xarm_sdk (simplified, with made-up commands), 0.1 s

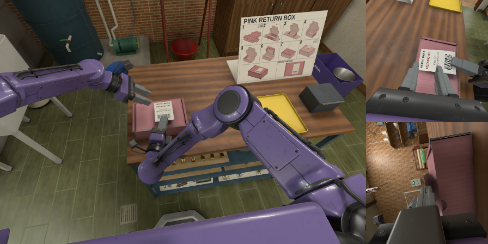R 509 7 908, 96 -28 -9, -9 0 -100, 0. L 595 63 955, 0 -73 -68, -100 -1 0, 37. Base. Head -9 57. Camera 120 -10 1490, 53 -8 -84, -15 -99 0
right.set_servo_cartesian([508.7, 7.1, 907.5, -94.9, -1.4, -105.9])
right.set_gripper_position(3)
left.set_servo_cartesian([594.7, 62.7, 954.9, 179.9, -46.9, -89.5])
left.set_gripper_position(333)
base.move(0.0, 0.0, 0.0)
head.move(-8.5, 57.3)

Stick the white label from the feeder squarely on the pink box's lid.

right.set_servo_cartesian([508.5, 7.4, 903.5, -96.5, -1.5, -105.9])
right.set_gripper_position(0)
left.set_servo_cartesian([596.7, 23.8, 934.9, 180.0, -46.9, -89.6])
left.set_gripper_position(146)
